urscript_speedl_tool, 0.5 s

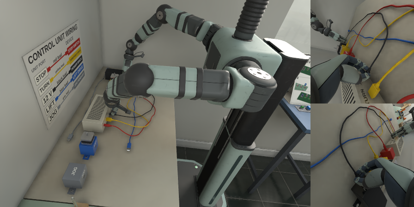R -120 626 1076, -18 93 31, -4 31 -95, 8, tips 14 29 105, 21 49 105, 6 50 105, -8 36 47. L -141 624 694, -24 97 0, -12 -3 -99, 5, tips 15 -32 104, 22 -50 106, 6 -49 105, -9 -36 47. Base. Camera 660, 7 61 79, 99 -11 0

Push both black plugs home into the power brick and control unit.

speedl(in_tool([0.029, 0.006, -0.002, 0.01, -0.68, -0.01]), a=5) # right
rq_move(205) # right
set_thumb([-0.001, -0.017, 0.002]) # right
set_index([0.002, 0.015, 0.002]) # right
set_middle([0.001, 0.014, 0.001]) # right
set_ring([0.000, -0.001, 0.002]) # right
speedl(in_tool([0.034, -0.007, -0.002, 0.07, -0.66, 0.04]), a=5) # left
rq_move(208) # left
set_thumb([0.001, 0.018, 0.002]) # left
set_index([0.001, -0.017, 0.001]) # left
set_middle([0.001, -0.017, 0.001]) # left
set_ring([0.000, 0.001, 0.002]) # left
set_base([0.001, 0.000, 0.001])
